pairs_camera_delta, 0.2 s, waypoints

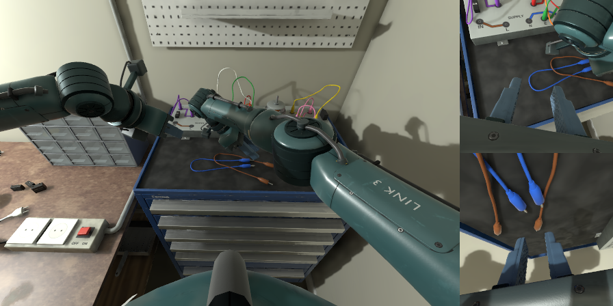R 74 -4 599, 68 59 43, 13 -68 73, 24. L -146 -56 484, 30 16 94, 88 33 -34, 40. Base. Head 0 43. Camera 1426, 0 -73 -68

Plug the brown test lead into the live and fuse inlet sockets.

R: position x=+8 y=+4 z=+4 rotation rx=+0.1 ry=-0.4 rz=+0.2 | L: position x=+0 y=+0 z=+0 rotation rx=-0.2 ry=-0.2 rz=-0.2
